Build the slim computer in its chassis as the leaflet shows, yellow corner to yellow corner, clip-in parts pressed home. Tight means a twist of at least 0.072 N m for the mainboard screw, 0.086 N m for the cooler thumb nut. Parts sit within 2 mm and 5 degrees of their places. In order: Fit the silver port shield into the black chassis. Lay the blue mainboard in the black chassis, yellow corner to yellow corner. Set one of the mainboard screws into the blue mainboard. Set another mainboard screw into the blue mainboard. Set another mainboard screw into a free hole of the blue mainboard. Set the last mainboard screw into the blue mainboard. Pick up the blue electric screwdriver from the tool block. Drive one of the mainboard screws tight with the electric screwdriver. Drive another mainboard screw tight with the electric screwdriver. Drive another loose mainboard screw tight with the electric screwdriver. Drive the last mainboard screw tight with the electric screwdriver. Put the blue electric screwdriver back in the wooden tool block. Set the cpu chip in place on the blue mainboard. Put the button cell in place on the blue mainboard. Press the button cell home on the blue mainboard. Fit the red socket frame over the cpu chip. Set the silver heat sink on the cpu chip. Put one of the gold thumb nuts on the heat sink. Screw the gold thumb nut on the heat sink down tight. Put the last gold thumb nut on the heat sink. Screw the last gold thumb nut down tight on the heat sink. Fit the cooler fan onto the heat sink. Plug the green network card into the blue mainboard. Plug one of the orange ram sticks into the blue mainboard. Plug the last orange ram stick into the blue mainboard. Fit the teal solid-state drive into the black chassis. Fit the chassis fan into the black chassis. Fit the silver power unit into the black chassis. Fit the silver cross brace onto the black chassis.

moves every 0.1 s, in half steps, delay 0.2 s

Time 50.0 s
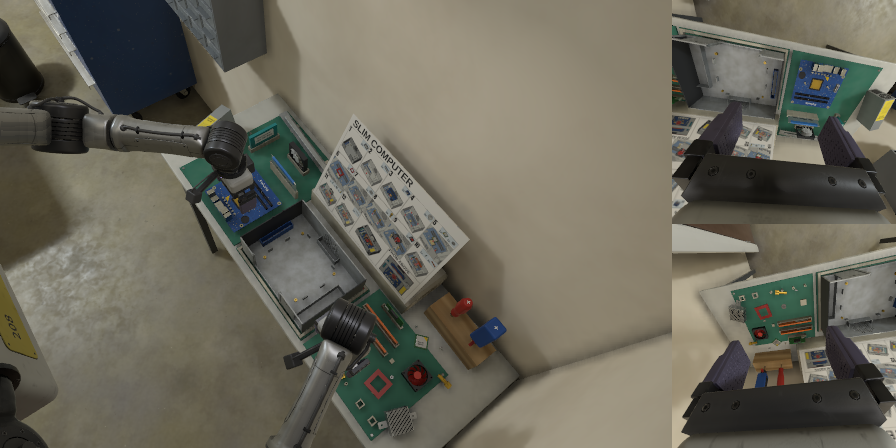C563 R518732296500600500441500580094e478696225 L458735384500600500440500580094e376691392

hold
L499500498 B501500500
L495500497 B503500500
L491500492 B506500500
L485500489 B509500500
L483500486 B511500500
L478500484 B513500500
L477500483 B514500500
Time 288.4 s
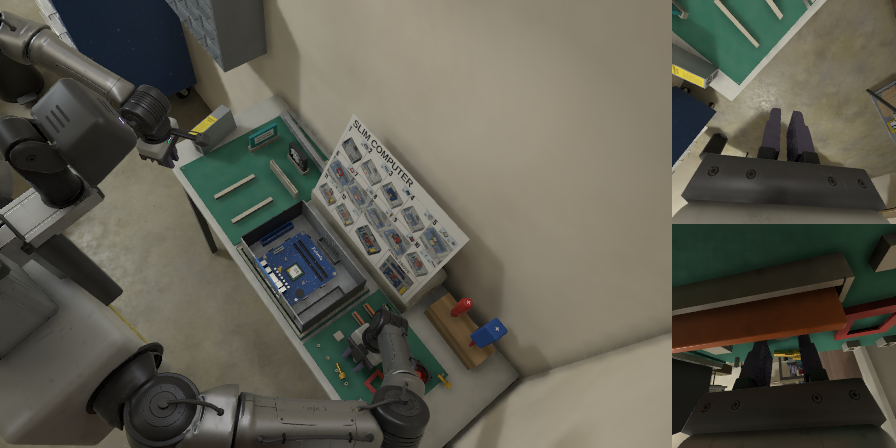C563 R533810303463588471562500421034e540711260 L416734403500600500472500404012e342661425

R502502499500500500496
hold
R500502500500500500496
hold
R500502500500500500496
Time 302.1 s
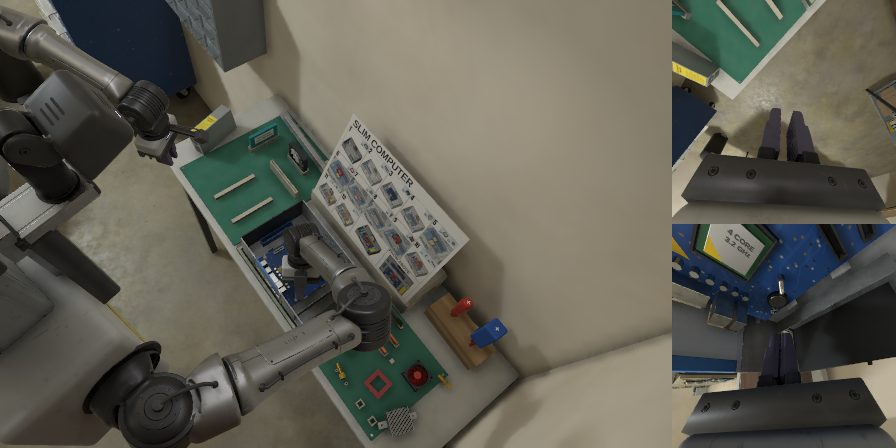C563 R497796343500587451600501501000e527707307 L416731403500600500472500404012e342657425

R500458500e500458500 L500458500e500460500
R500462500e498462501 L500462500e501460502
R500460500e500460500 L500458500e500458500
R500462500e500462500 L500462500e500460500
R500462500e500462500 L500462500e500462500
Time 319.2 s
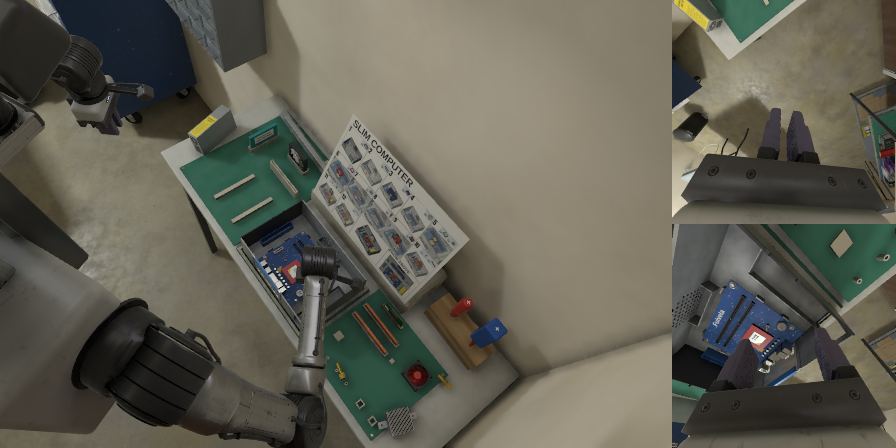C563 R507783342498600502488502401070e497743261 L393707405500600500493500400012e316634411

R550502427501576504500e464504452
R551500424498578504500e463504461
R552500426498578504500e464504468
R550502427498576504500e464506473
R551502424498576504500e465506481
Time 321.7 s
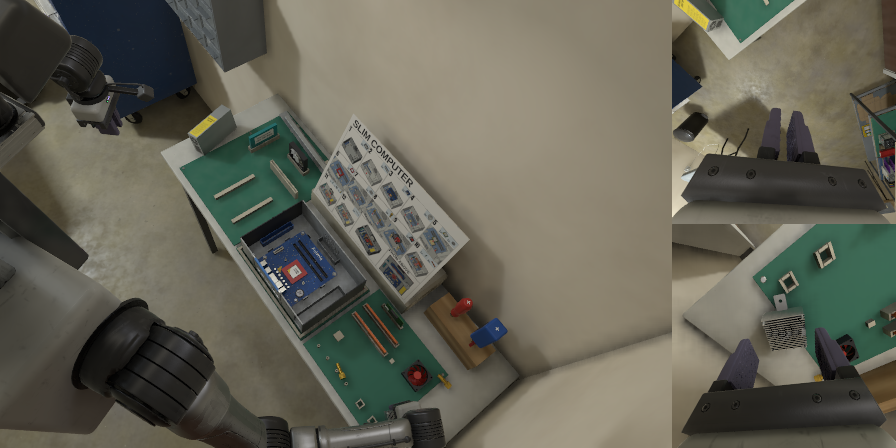C563 R560798264493599510476489596070e482747251 L393707405500600500493500400012e316634411

hold
R502516506
R506530510501498502500
R508536512
R507532508
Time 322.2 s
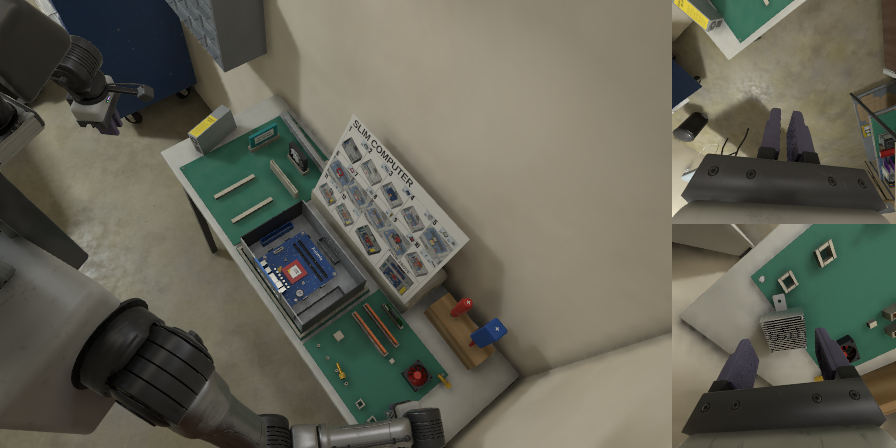C563 R561800265493599510476489596070e483747252 L393707404500600500493500400012e316634411

R504528505
R500524503
R501522502
R500520500
R500512500
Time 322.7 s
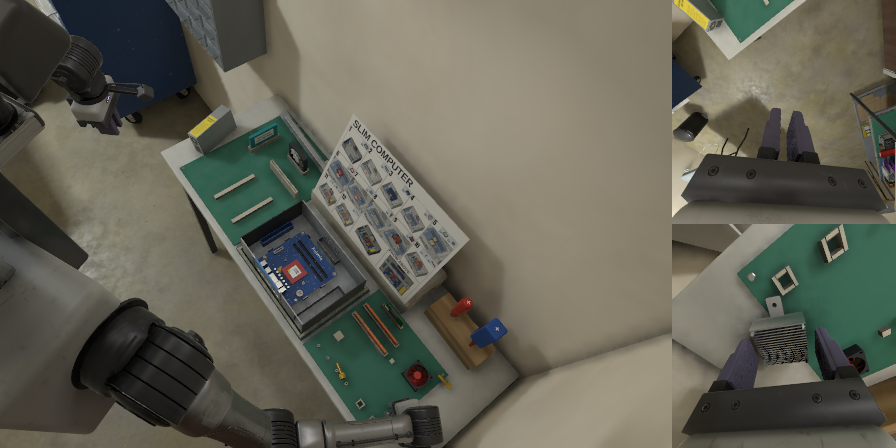C563 R562807267492599510475488596070e485746254 L393707405500600500493500400012e316634411

hold
hold
R500500500500500500492
hold
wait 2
R500500500500500500492
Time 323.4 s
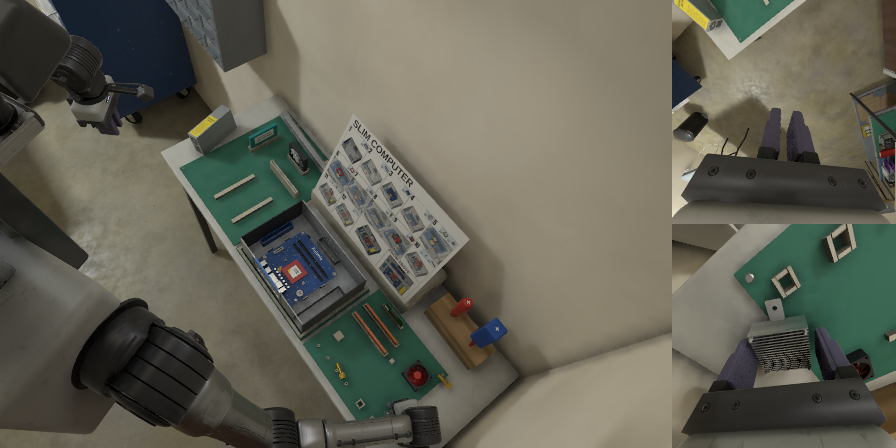C563 R562810267492599510475488596070e486746255 L393707405500600500493500400012e316634411

hold
R500500500500500500492
hold
R500496500
R498476501
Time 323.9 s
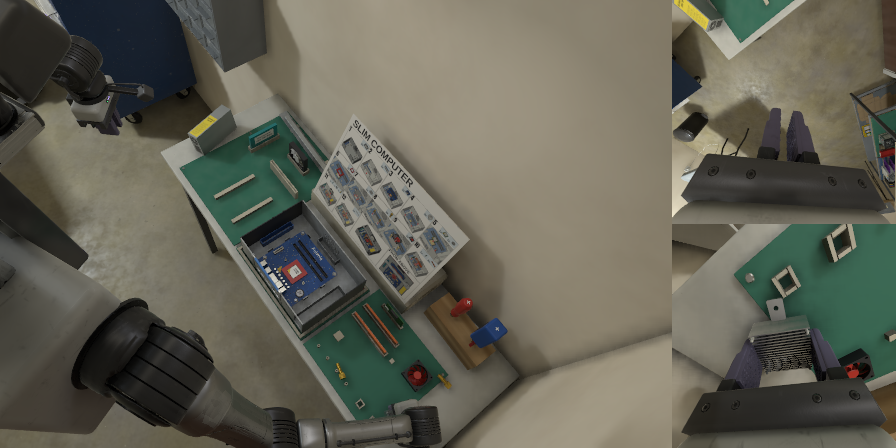C563 R562810267492599510475488596058e486746255 L393707405500600500493500400012e316634411

R497454505500496497500
R484438524501482492500
R470432548501466483500
R454430566502454477500
R449430576499446474500
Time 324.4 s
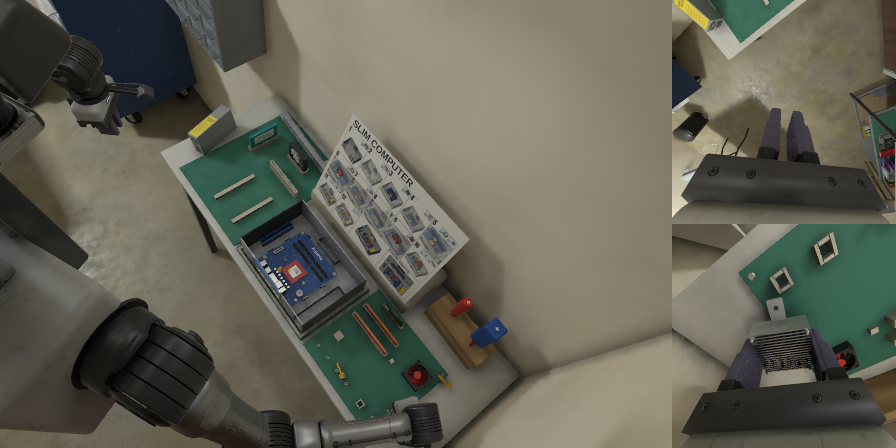C563 R561801269495599510470489595057e483747253 L393707404500600500493500400012e316634411

R446432578497444476500
R446436581497444476500e461504486
R443442587497444479500
R438452591497442481500
R437460592498442486500
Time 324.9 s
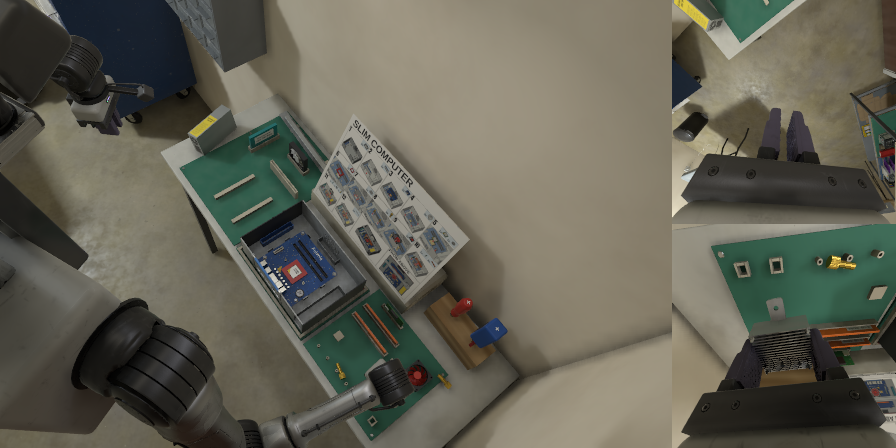C563 R548783288512599510429501571057e469749248 L393707404500600500493500400012e316634411

R435468593499442490500
R432476596499444493500
R432484599498444494500e513504521
R431492597496444495500e516506531
R431502597496448498500
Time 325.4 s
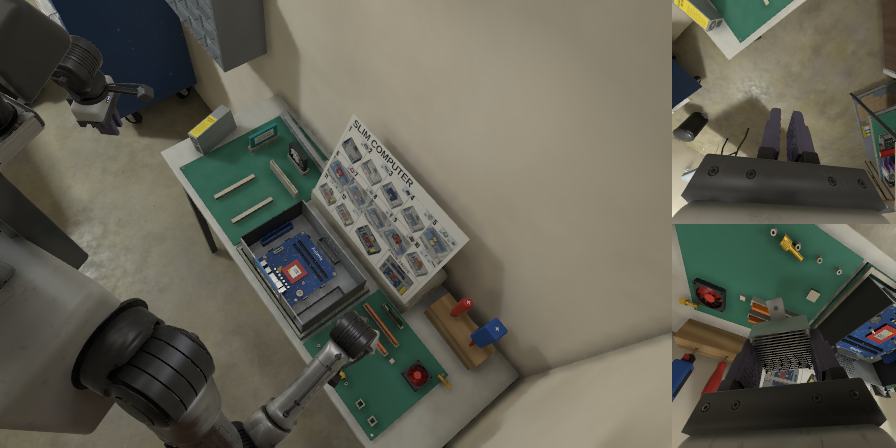C563 R533774309518597515406512531057e468749247 L393707404500600500493500400012e316634411

R431512597494450500500
R432520596491452502500
R431532592487454503500
R433540587485456505500e512504572
R436548585484460506500e504504578
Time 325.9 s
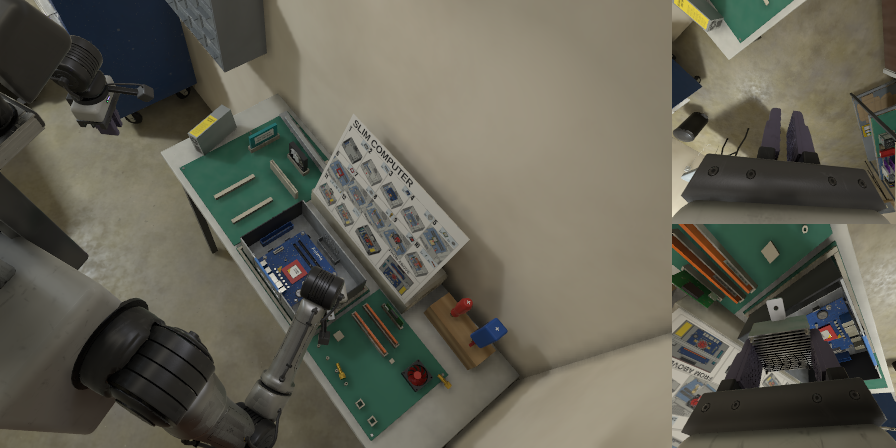C563 R514774335512598518402515484057e473751258 L393707404500600500493500400012e316634411

R439554582481464506500
R444556573481468506500
R452552560485472507500
R471552536491482505500
R489546515
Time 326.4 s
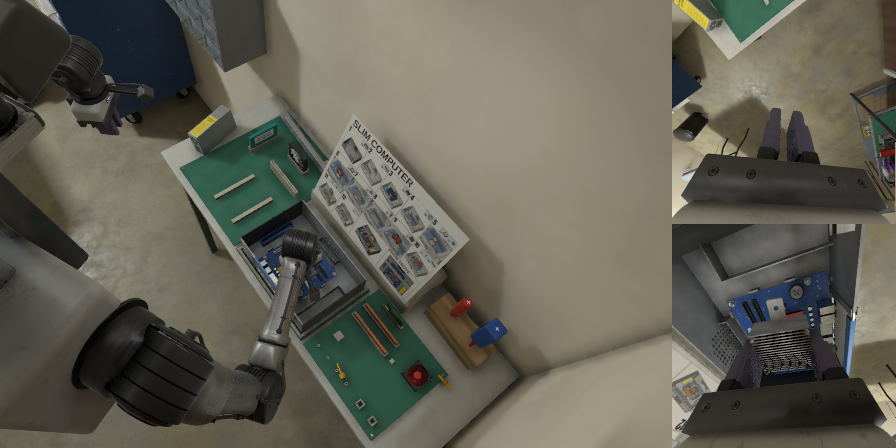C563 R497787357503600506415506448057e475751278 L393707405500600500493500400012e316634411

R500530500
R502510499
hold
hold
hold
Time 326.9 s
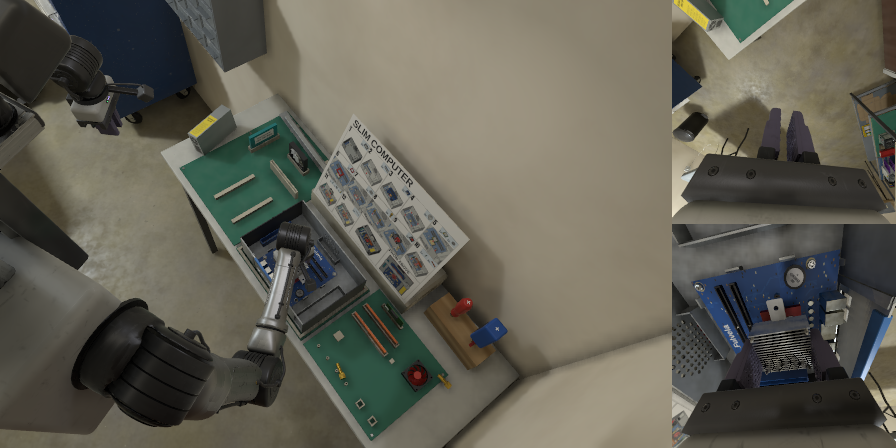C563 R492798364500600500421500439057e475751284 L393707404500600500493500400012e316634411

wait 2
R500508500
R500518497
R500522497
R500520500
hold
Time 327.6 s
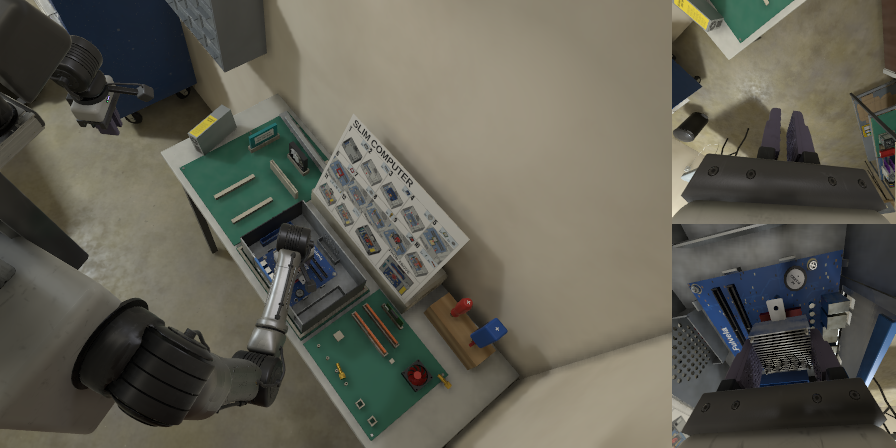C563 R492799364500600500421500439057e475751284 L393707405500600500493500400012e316634411

hold
R500500500
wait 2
R500504500
R500510500
R500512500
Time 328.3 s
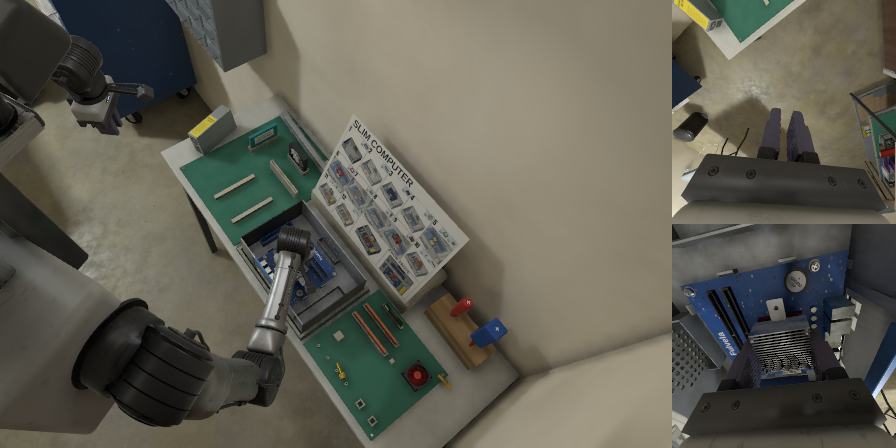C563 R492802364500600500421500439057e475751284 L393707405500600500493500400012e316634411

R500510500
R500506500
hold
hold
R500502500500500500510
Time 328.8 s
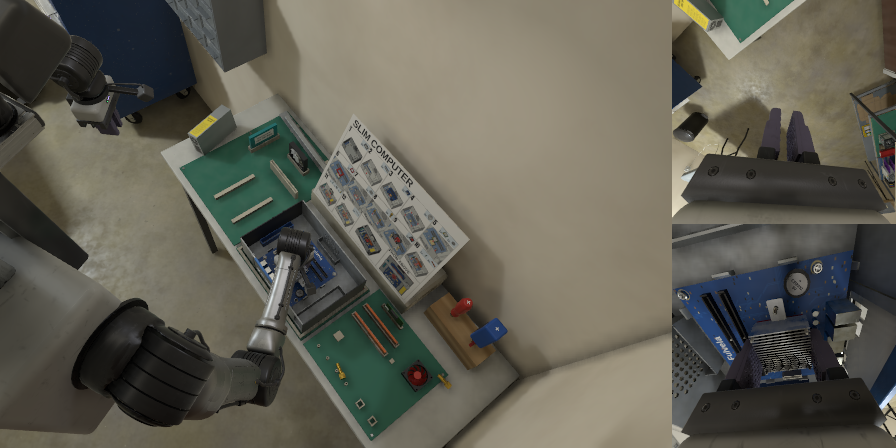C563 R492804363500600500421500439057e474751284 L393707404500600500493500400012e316634411

R500502500500500500505
hold
hold
R500488500
R502466499
R509450486503508500500
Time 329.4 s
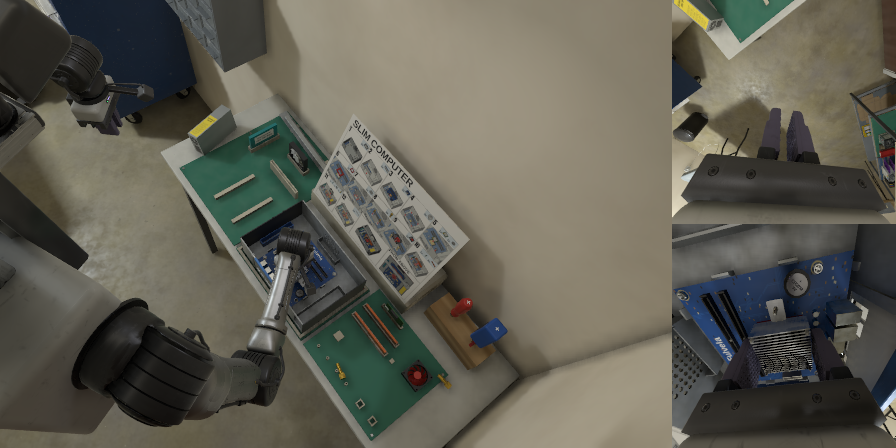C563 R492805363500600500421500439062e474751284 L393707405500600500493500400012e316634411

R521446466509520498500
R534448441513532497500e487506437
R542448426516540497500e480506422
R550450420519546497500e477502419
R553450417519546497500e476500420
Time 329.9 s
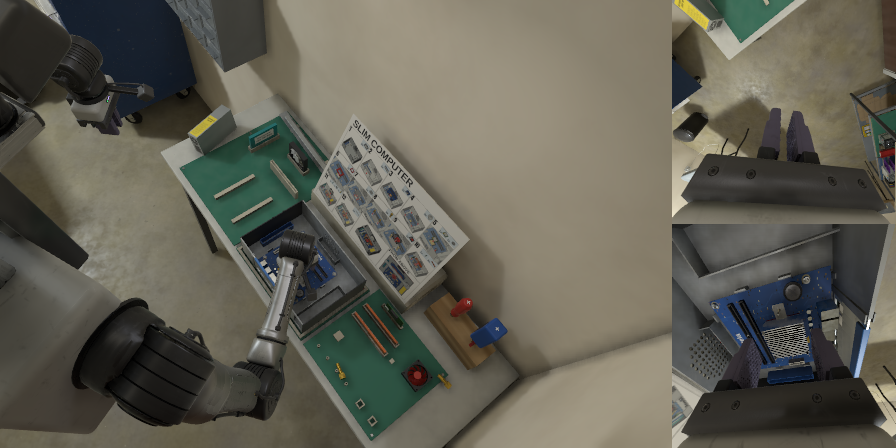C563 R495795359501600504415503447062e474752276 L393707405500600500493500400012e316634411

R551450416520546499500
R550450417520546501500
R550450417521548503500
R553448417522546504500
R551450419524544506500
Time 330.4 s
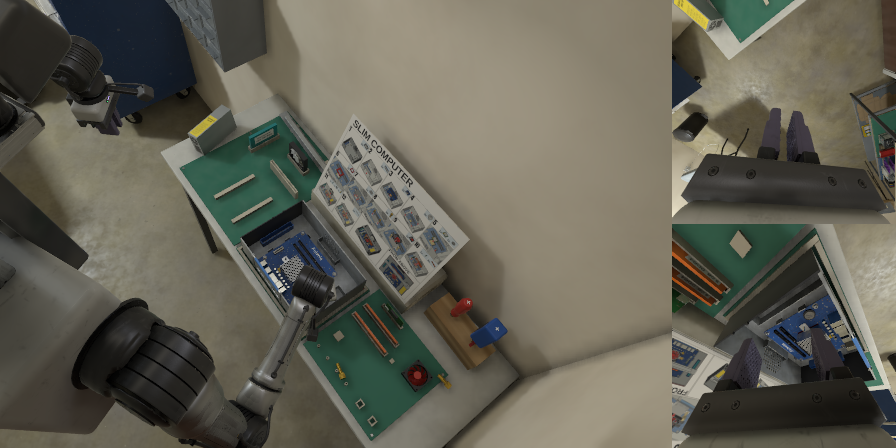C563 R509780336508597521401511490062e467751256 L393707404500600500493500400012e316634411

R550452420524542506500e464494465
R543458431521538506500e469496477
R532468448515528505500e481496485
R521478469510518505500
R509490486
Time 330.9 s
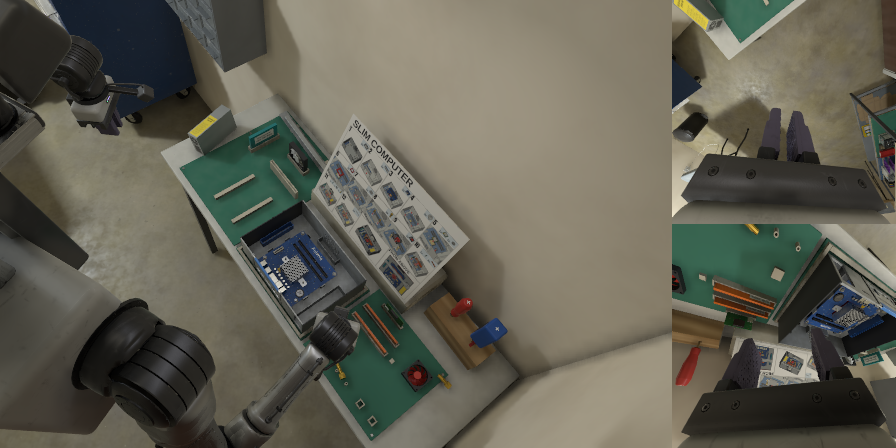C563 R521767315515592536405503530062e459750244 L393707404500600500493500400012e316634411

hold
hold
B500500495
B500500481
B500500462
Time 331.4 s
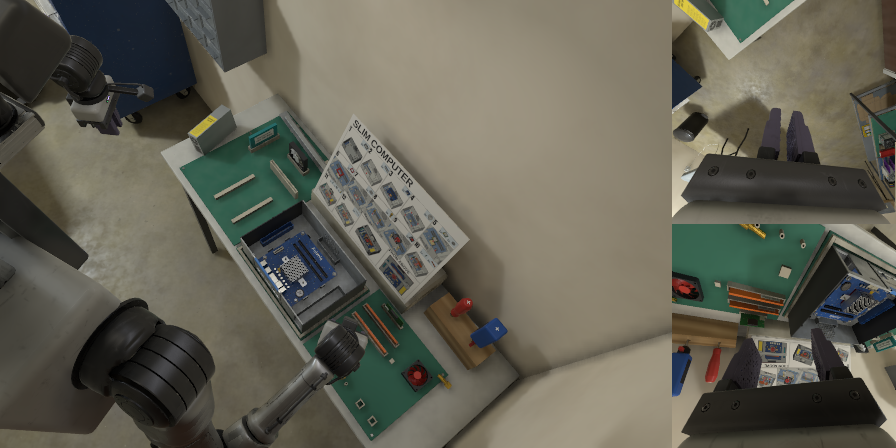C563 R524764311516591539407500538062e458749243 L393707405500600500493500400012e316634411

B500500447
B500500442
B500500447
B500500462
B500500482
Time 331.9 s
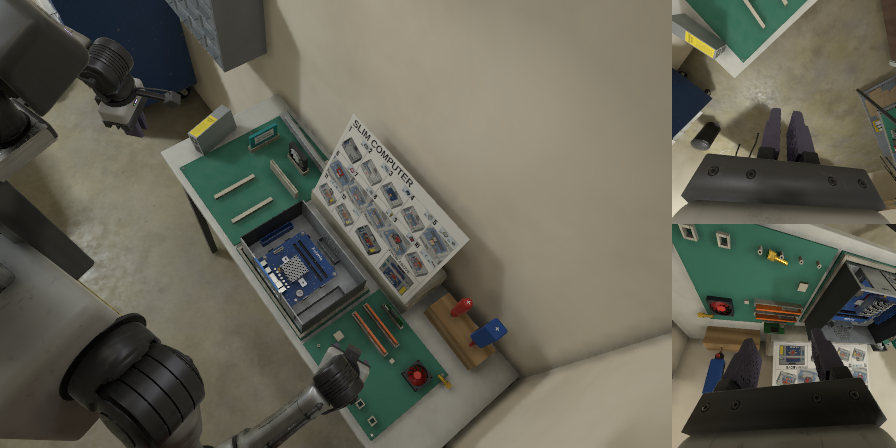C563 R526764293521591537413500550062e451749235 L409707404500600500479500402012e333634421

hold
hold
hold
hold
hold
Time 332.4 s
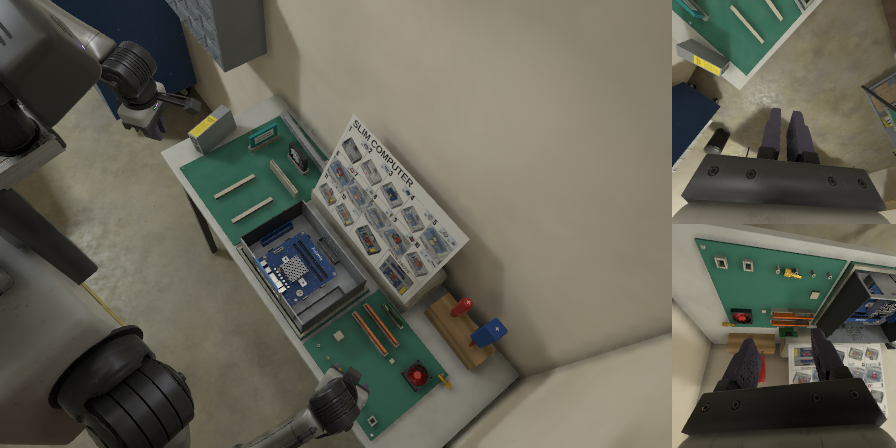C563 R525764284523591535417500556062e447749232 L416707403500600500472500404012e342634425

R500508500e500508500 L500508500e500508500
R500520500e500520500 L500520500e500520500
R500536500e500534500 L500536500e500534500
R500548500e497542500 L500548500e501544502
R500554500e494544500 L500554500e503550503
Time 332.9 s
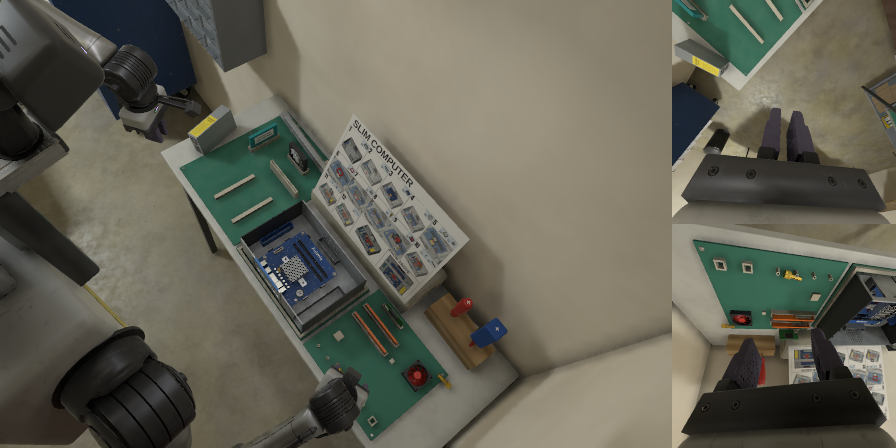C563 R526767284523591535417500556062e447751232 L416710403500600500472500404012e342635425

R499548498e497542500 L500548500e501546502
R500542500e500542500 L500542500e500542500
R500542500e500542500 L500542500e500542500
R500540500e502542499 L500540500e500542500
R500540500e502542499 L500540500e499540498
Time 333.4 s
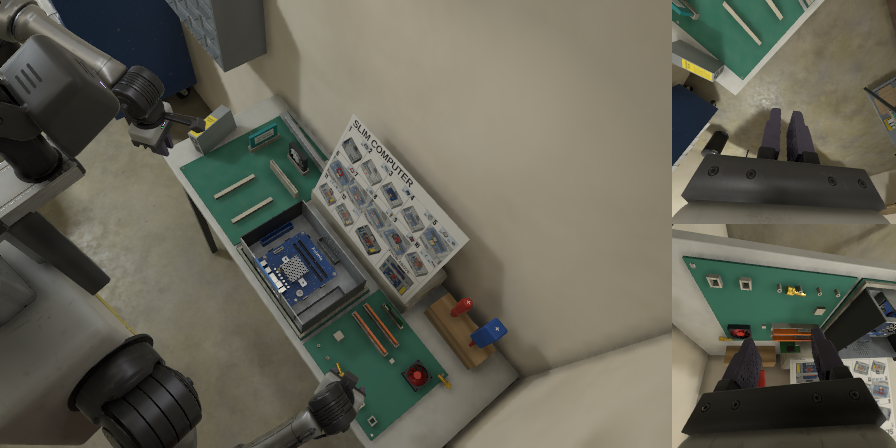C563 R526780284523591535417500556062e446762232 L416723403500600500472500404012e343647426

R500542500e500544500 L500540500e500542500
R500540500e500544500 L500540500e500542500
R500532500e503544500 L500532500e497538497
R500516500e506530500 L500518500e497522497
L500504500e499508498
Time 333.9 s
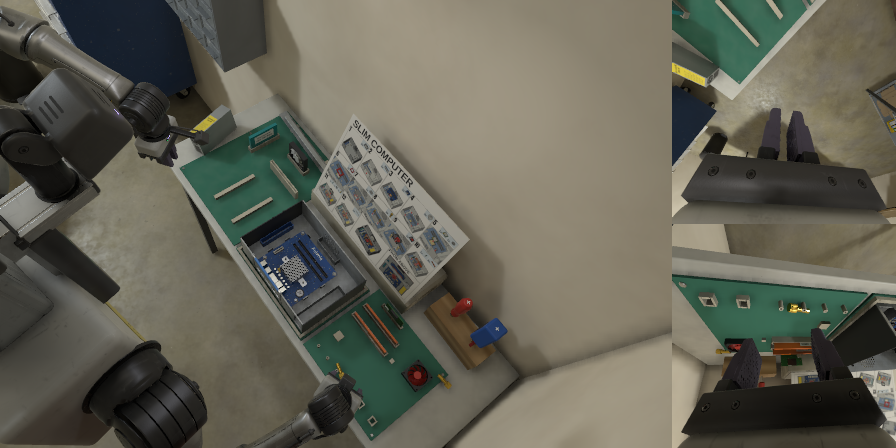C563 R525790284523591535417500556062e446773232 L416732403500600500472500404012e343658426

hold
hold
hold
R527506503499518508492
R556512504500536518500
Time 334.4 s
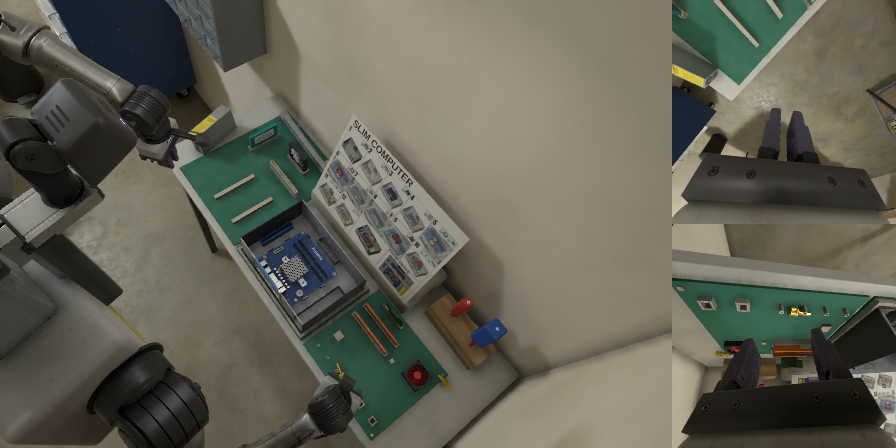C563 R526792284523591535417500556062e447777232 L416734403500600500472500404012e342661425

R587516509501554526500
R602520507499566530500
R610520508498572531500
R610520508497574530492
R610520508494576527500
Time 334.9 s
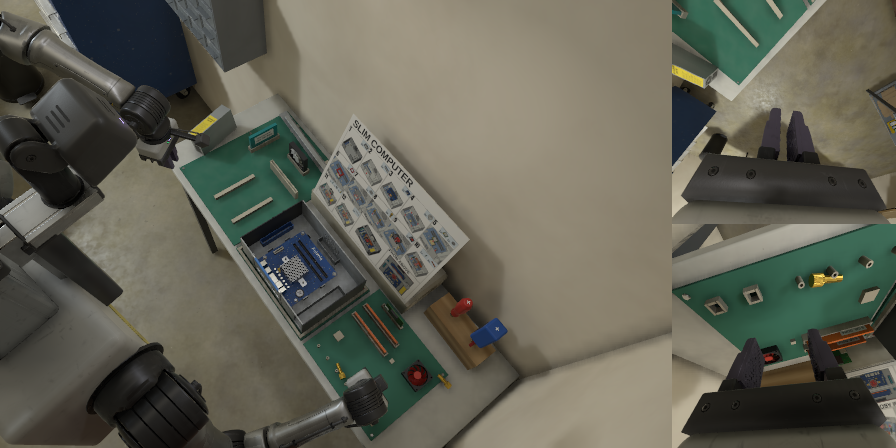C563 R544796286517595527449486585054e461779245 L416734403500600500472500404012e342661425

R609520506493576525493
R610520508490576522500
R612520506489576520500
R610520508486578517500
R606518506486574515500
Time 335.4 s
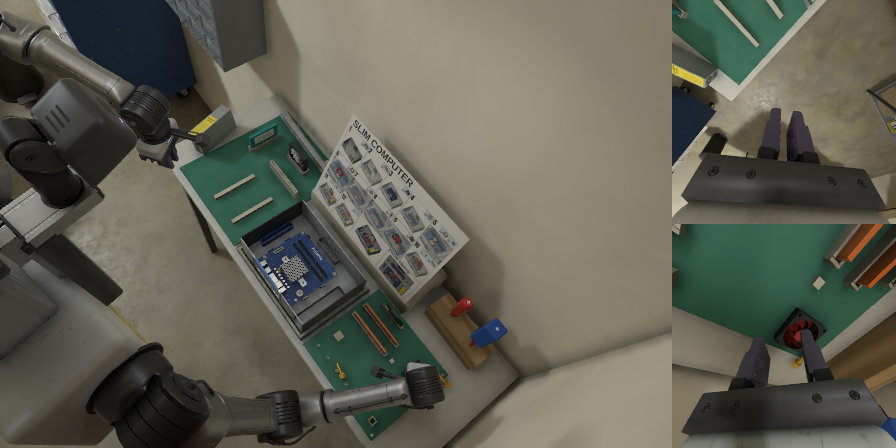C563 R573801288507599512517487598040e488773267 L416734403500600500472500404012e342661425

R589514505488562510500
R566510503491546505500
R534508500494526502500
R511504498497510500500
hold
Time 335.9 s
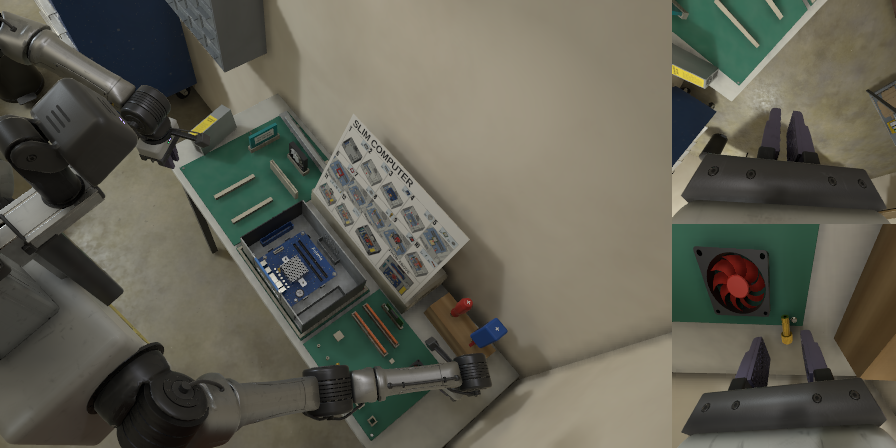C563 R595805290500600501566500575040e513754278 L416734403500600500472500404012e342661425

hold
hold
hold
hold
R508516493500500500492
R514528488
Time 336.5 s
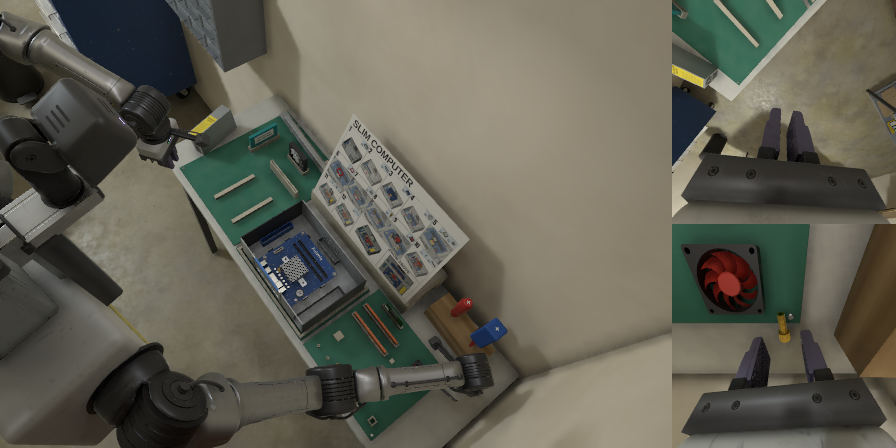C563 R595805290500600500567500574040e515752279 L416734403500600500472500404012e342661425

R512530487
R508526491
R503524497500500500492
R500518500
R500512500500500500497
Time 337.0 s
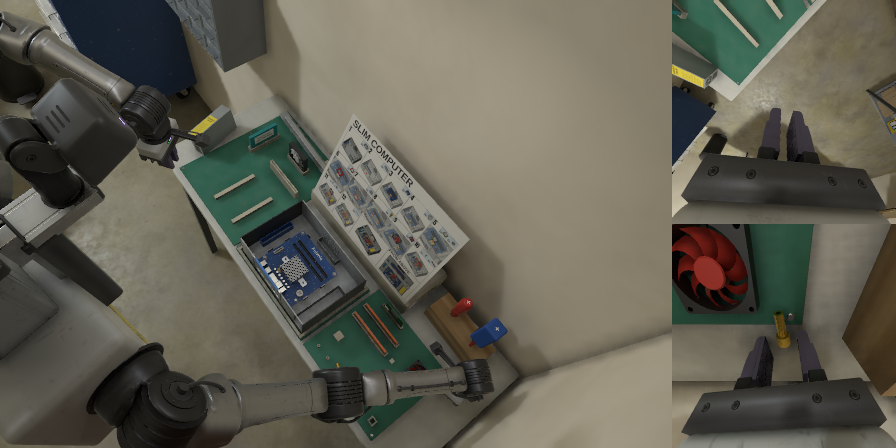C563 R598812287500600500567500574028e518749277 L416734403500600500472500404012e342661425

R500510500
hold
hold
hold
hold
R500502500500500500496
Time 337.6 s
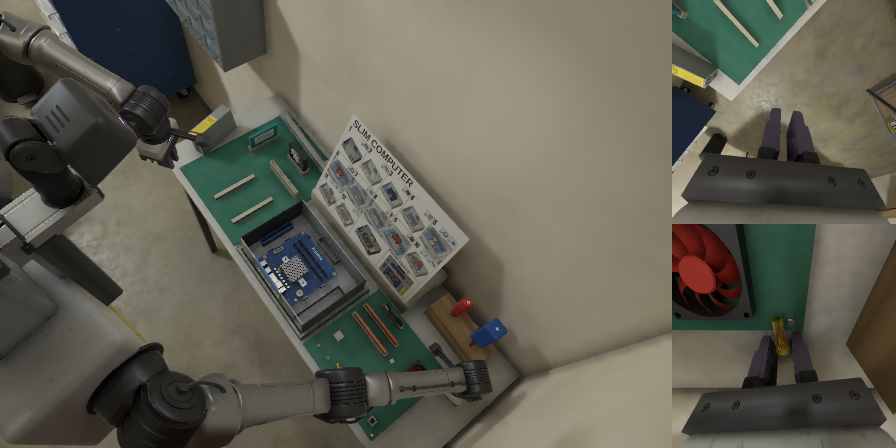C563 R598814288500600500567500574021e520747277 L416734403500600500472500404012e342661425

hold
hold
hold
R500502500500500500496
hold
R500502500500500500496
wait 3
